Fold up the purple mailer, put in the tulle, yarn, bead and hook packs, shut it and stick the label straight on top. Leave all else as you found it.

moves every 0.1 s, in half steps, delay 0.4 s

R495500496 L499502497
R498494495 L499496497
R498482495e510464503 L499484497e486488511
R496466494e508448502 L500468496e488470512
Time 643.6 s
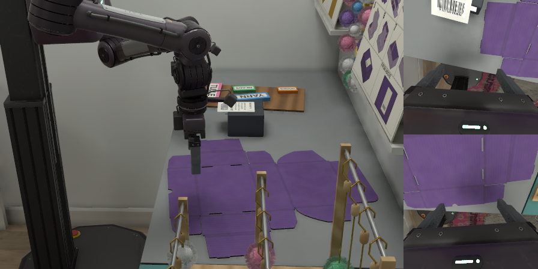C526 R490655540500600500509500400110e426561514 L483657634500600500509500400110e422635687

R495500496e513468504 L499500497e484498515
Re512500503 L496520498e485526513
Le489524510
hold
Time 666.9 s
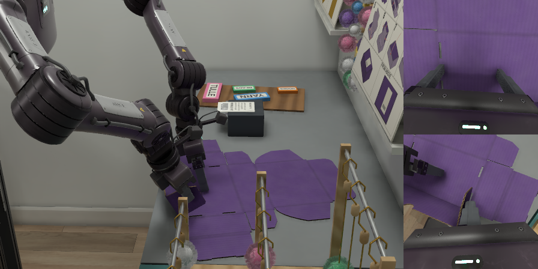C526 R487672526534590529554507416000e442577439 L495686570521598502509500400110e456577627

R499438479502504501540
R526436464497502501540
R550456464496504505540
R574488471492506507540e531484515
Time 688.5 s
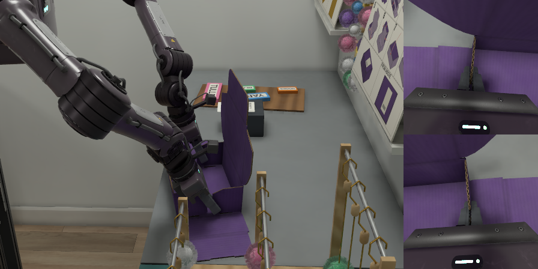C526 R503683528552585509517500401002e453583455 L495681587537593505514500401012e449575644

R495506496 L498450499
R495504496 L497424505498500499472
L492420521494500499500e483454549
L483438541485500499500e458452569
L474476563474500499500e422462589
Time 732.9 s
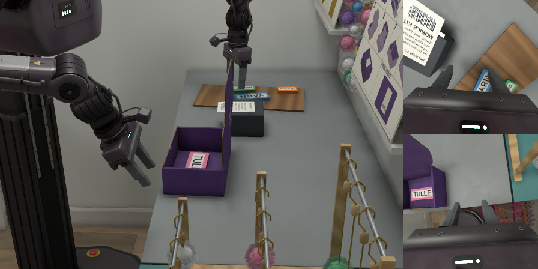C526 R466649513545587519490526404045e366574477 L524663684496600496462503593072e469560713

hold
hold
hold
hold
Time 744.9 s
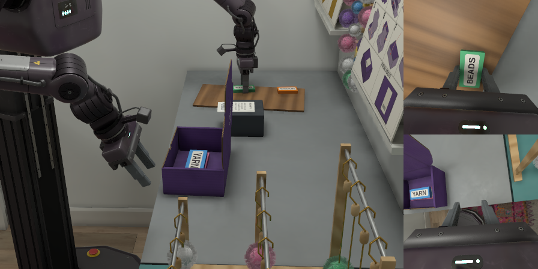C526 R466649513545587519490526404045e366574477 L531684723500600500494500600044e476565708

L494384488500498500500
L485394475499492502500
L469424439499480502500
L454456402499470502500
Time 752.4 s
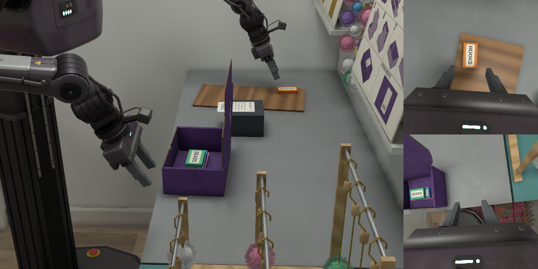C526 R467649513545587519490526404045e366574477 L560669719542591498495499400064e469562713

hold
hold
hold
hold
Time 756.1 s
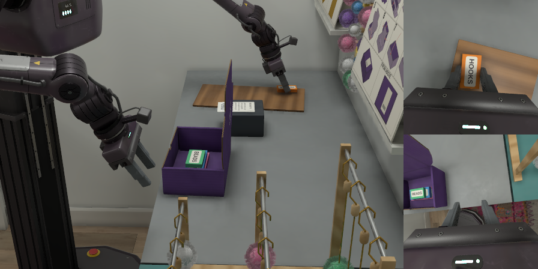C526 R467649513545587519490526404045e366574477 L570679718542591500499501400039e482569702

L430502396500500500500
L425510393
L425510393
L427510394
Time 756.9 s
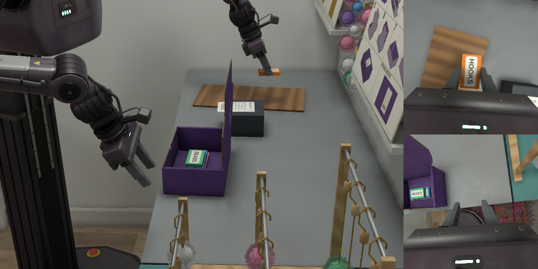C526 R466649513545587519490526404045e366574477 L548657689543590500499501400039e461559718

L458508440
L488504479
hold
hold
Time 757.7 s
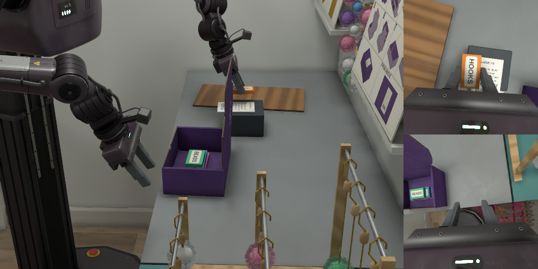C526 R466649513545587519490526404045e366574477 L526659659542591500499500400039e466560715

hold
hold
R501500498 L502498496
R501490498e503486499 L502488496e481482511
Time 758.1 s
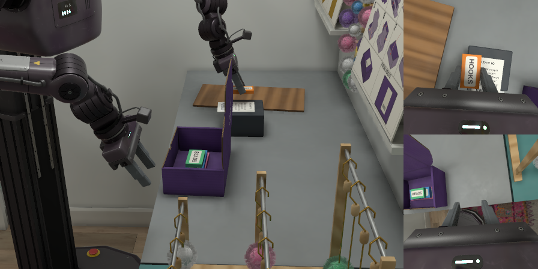C526 R466649513545587519490526404045e366574477 L526659660542591500499500400039e466560715

R502476496e503468499 L502474496e481466511
R502462496e503458499 L502460496e480456510
R502452496e501456498 L502450496e476454513
R502456496e502458501 L500454496e477454511
R499464497e503458499 L500460496e480454510
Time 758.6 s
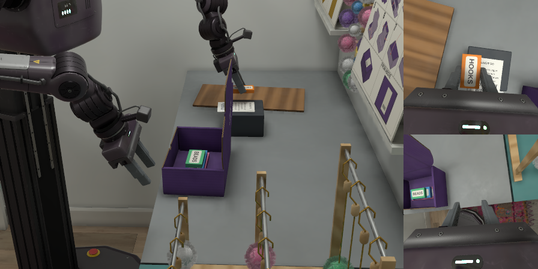C526 R466648513545587519490526404045e366573477 L526658659542591500499500400039e466559715

R501464498e503458499 L502462496e480454510
R502462496e503458499 L502460496e480454510
R502464496e503460499 L503460495e480456510
R502466496e503462499 L500464496e479456512
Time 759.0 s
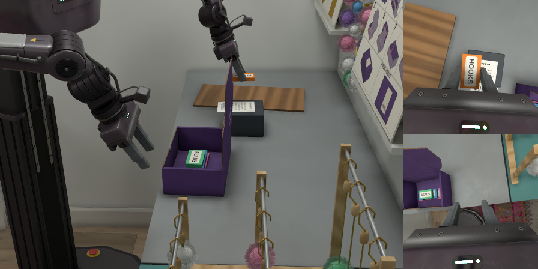C526 R466637513545587519490526404045e366564477 L526647660542591500499500400039e465550716

R502466496e503462499 L500464496e479456512
R502472496e503462499 L502470496e481458511
R502486496e504472500 L502484496e485466508
hold
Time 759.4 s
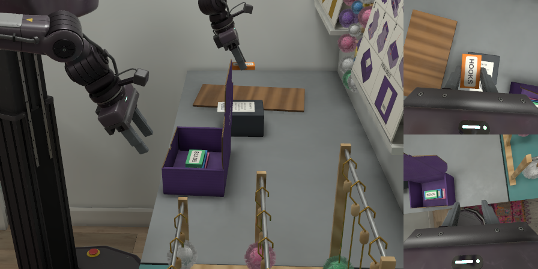C526 R466628513545587519490526404045e366554477 L526638660542591500499500400039e465541716

hold
hold
hold
hold
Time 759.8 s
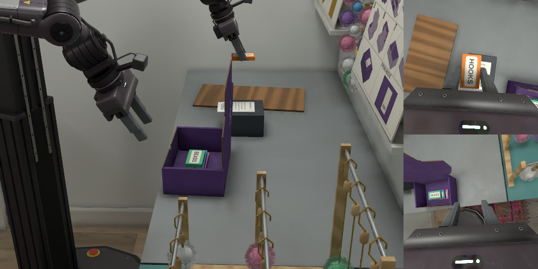C526 R466622513545587519490526404045e366547477 L526632659542591500499500400039e466533715

B499498504
B498492516
B496483533
R498504495 B494475549
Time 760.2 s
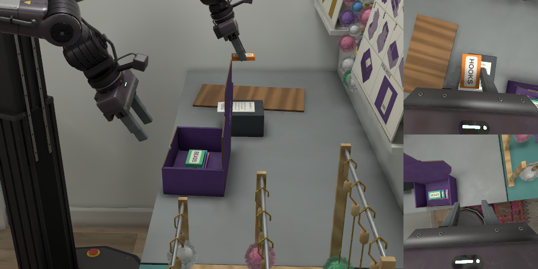C526 R467622513545587519490526404045e366547477 L526632659542591500499500400039e466533715

B493470559
B493467564
B493466565
B494467561
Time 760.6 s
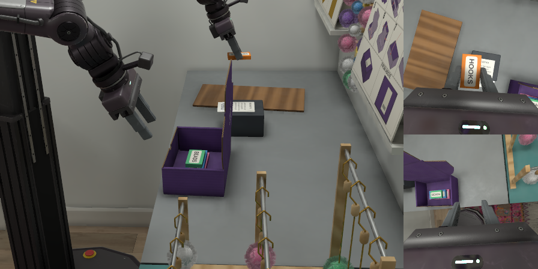C526 R469622515544587521494526404045e370546473 L522632664542591502504500400039e458533716

B494474551
B495482537
B497491520
hold
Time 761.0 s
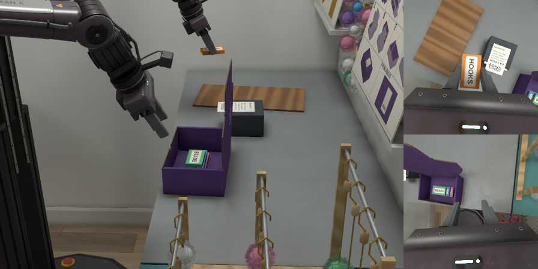C526 R477623518539587530512527404045e387546461 L500631674541591511523501403039e426533716

hold
hold
hold
hold
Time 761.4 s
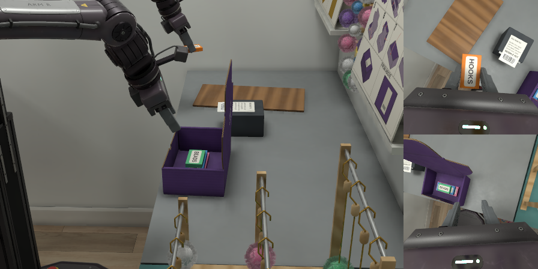C526 R480622524535587534524526407045e400547455 L485632682540591515534500406039e405532713

hold
hold
hold
hold
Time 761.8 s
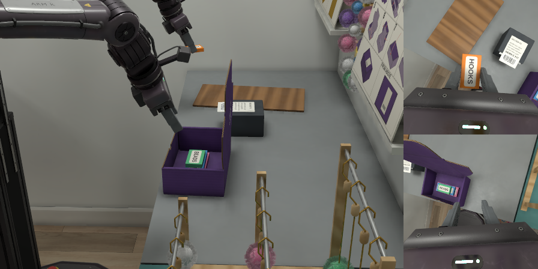C526 R481622524535588533524526406045e399547455 L486632682539591515534500406039e406532713

L506520474500528500500
L512538448500556500500
L513544440500564500500
L514542438498564499500
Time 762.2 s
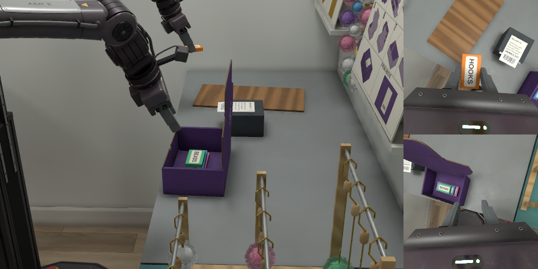C526 R481622524535587533524526406045e399547455 L485632682540591515534500406039e406532713

L512544439498566499500
L511544441501566498500
L510542438501564498500
L508540433500564500500
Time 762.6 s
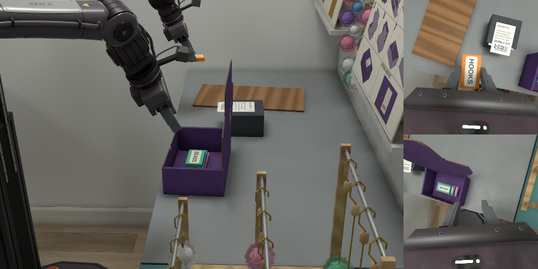C526 R481622524535587533524526406045e399547455 L488638673542591502502501400039e410534713

L508538424500564500500e566518474
L506536414500564500500
L503526397500562500500
L498522379500558500500
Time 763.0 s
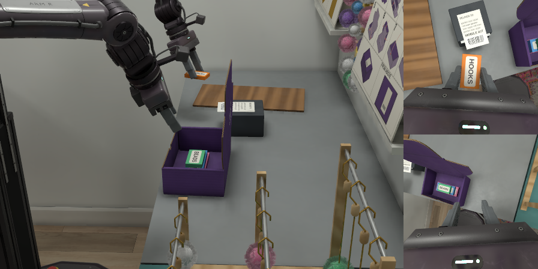C526 R481622524535587533524526406045e399547455 L491648659538591481454501411039e419538710

L495514371500550500500
L492508368500546500500e579516432
L493506370500544500500e577514424
L494504369500544500500e572516415
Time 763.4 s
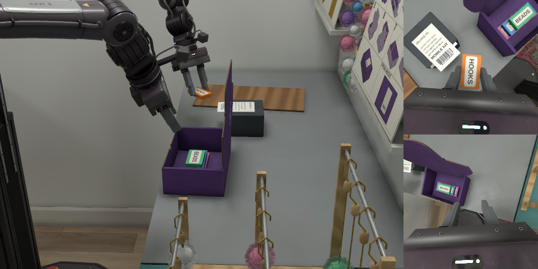C526 R481622524535587533524526406045e399547455 L492655640524591465417500444039e434543703

L491508371500544500500e568514404
L494512378500542500500e561514396
L495538409500530500500e541526406
L496566445500518500500
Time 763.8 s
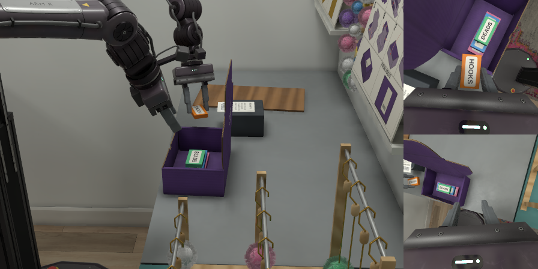C526 R481622524535587533524526406045e399546455 L491657611510591459403500477039e451548688

R496500503 L497570479498508499500
L498558499499502497517
L497532505
L498512504
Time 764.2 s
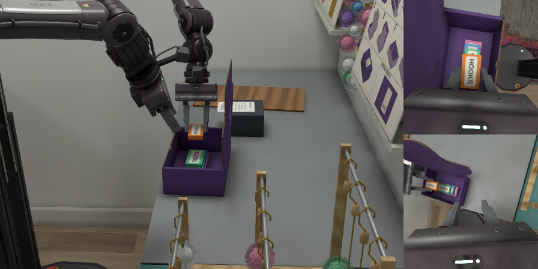C526 R481622523535587534524526406045e399546455 L490662585497591458400499507039e463553667

L499502502
hold
hold
R501502503501496498500 L500492504500500500494
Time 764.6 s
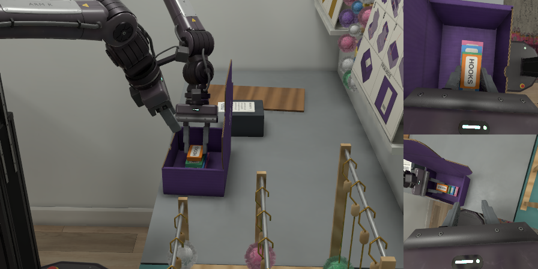C526 R481622524535587533524526406045e399546455 L490674582495591458401500511039e463560659

R518508509503476488500 L499454515497500501500
R536514513506452478500 L501416531496500500489e500444560
R544516514509442473500 L501420563491500500500e490440577
R545516513509442473500 L501442589488500503500
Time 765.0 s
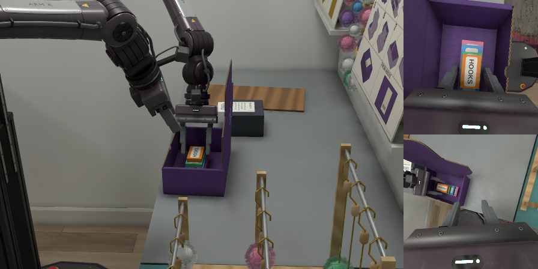C526 R481622523535587534524526406045e399546455 L490674582496591458401500511056e463561659

R542516514509442473500 L502460607485500504500
R542516514509442473500 L502466612483500503500
R540516513509442473500 L502470612484502501500
R541516511509440473500 L504468611484502501500
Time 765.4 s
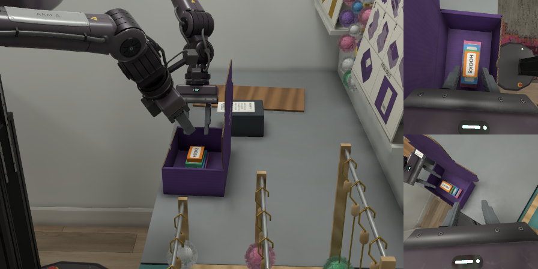C526 R488625525534581548554525419045e401549456 L490660589496589455401501511045e462551671

R540518510509440473500 L509466606483500503500e458474546
R536516508508446475500 L521460594481500502500e475474530
R522510504503468484500 L552450554479500503500
R506504501501490494500 L580444509477500502500
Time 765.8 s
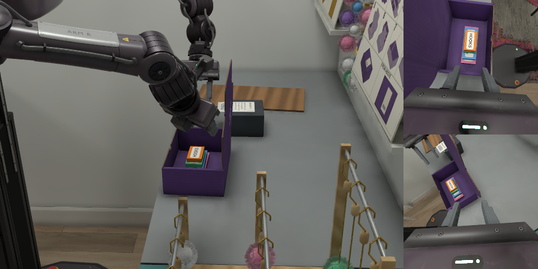C526 R498628528524571566587515453045e412555461 L492651613494583445401500511045e451545689

R495502496 L594442476477500502500
L589446467481500502500
L554466475488500501500
L516490490
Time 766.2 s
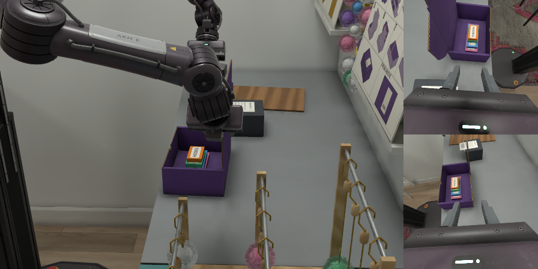C526 R505631530508564576599500489045e429556471 L498642632493574434401500511045e444540696

hold
hold
L496502503
hold
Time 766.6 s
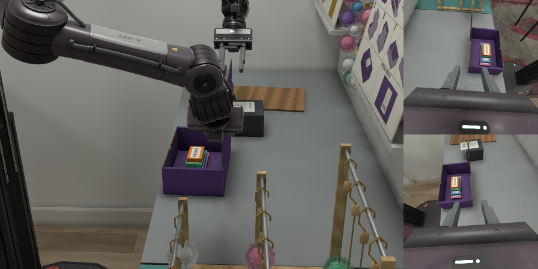C526 R505631529508564576599500489045e428556470 L516631627491564424401500511045e453541688

hold
R498498499
hold
hold
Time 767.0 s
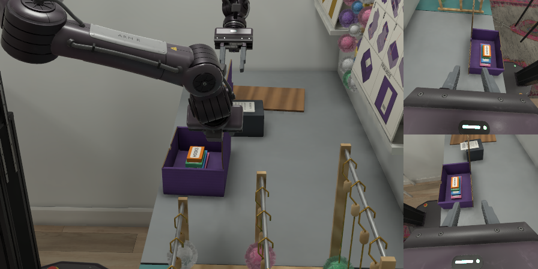C526 R505631529509564576599500489045e428556470 L516631627492564424401500511045e453542688

hold
hold
R500520522 L497518479
R503538544500500500486 L497536456500500500485
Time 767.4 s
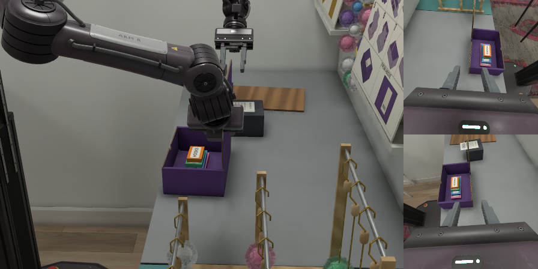C526 R505631529508564576599500489045e428556470 L516631627492564424401500511045e453542688

R503542548 L497540452
R503536539499500502500 L497536461502500501500
R501532536 L492530465
R501526531 L492524470
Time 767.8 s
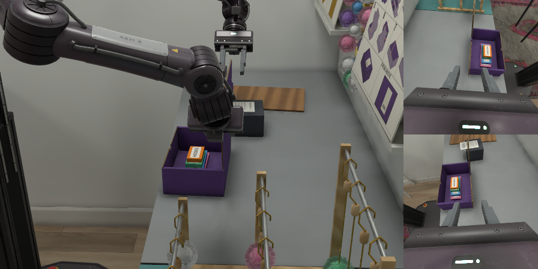C526 R505633532508564576599500489045e429557471 L516634624492564424401500511045e453543687

R498516519 L494516484
hold
L498500499
R498500499501500498469 L498500499500500500470
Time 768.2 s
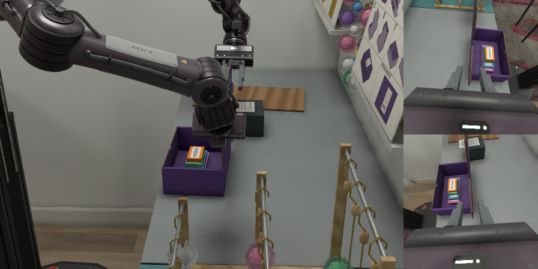C526 R507641541507564576599501489031e433562477 L515641615491565424401499511030e456548682

hold
R497500501500500500500
hold
hold
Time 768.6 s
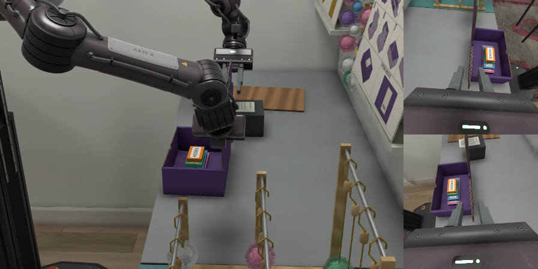C526 R507642543508564576599501489031e433563479 L515642614491564424401499511023e456549681

hold
hold
hold
hold
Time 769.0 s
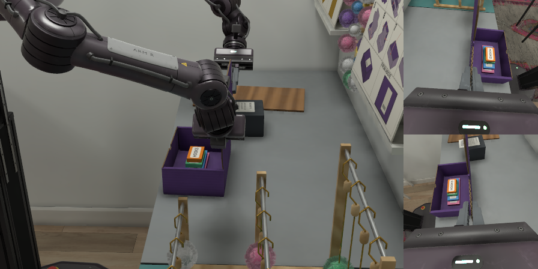C526 R507642543508564576599501489003e433563478 L515642614491564424401499511002e457549680

L496500500
R496500500 L493500501
L492500503
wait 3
R488502501497516496500 L488502501500486496500
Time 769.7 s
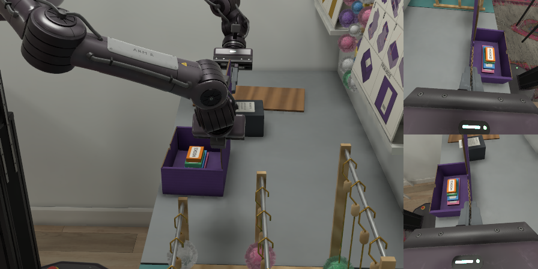C526 R507642543508564576599501489002e433563478 L515642614491564424401499511002e456549681

R481502502497530492500e434512453 L481502502500470491500
R474502503498536490500e425512453 L474502503501464489500
R476502504497538492500e433510464 L475504501500464491500
R480504504497538492500 L482504500500462491500e455500538
R485504504499536493500 L483504498501462494500
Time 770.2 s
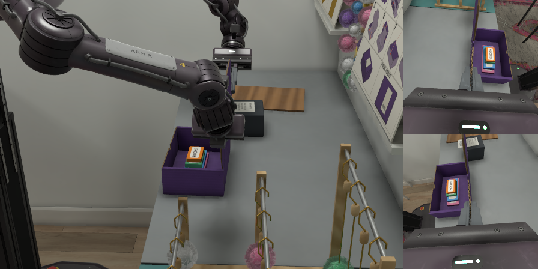C526 R507642543512565575599500485002e430564476 L514642614495565424400500507002e454549684

R485504504499536493500 L484504497501462494500
R484504506499538493500 L483506498499464493500
R481504507499538493500 L481506498499464493500
R483506507500536496500 L482506496500464496500
